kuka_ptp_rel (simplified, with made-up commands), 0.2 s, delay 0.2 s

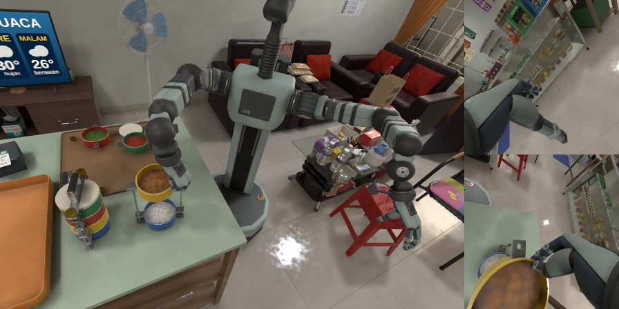R joints 120 3 12 39 -19 -79 -60, 623 -155 247, -6 -36 -93, 13 92 -37, 0, tips 13 32 104, 20 39 104, 7 43 104, -8 36 47. L joints 130 64 61 80 75 17 -41, 541 519 226, 5 3 -100, -76 -65 -5, 81, tips 13 10 103, 18 -89 104, 3 -89 105, -11 -90 102. Torso joints 677. Base. Camera 1041 44 810, -74 -8 -67, -24 96 15

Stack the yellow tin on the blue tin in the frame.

R: PTP_REL {A1 5.06, A2 -0.29, A3 -3.64, A4 10.30, A5 -0.88, A6 8.30, A7 1.99}
R: GRIP(0.4)
